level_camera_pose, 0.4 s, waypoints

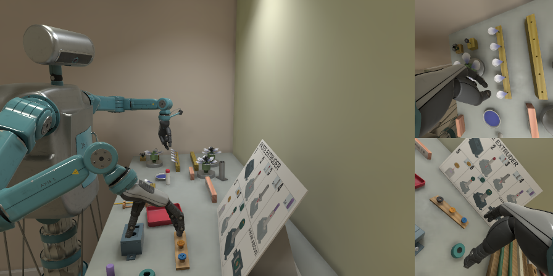R -126 364 574, 0 100 0, 99 0 17, 96, tips 15 -12 123, 21 106 124, 4 106 125. L -203 360 1384, 38 77 -52, 59 -63 -51, 0, tips 20 -49 121, 21 -76 126, 5 -35 77. Base. Camera 1356, 0 22 97, 100 -1 0
R469591393500600500599500517096t500500500i500500500m500500500 L449590596538577448559437449000t500500500i500500500m500500500 B500500500

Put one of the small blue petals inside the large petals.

L452594590556579473580440492000
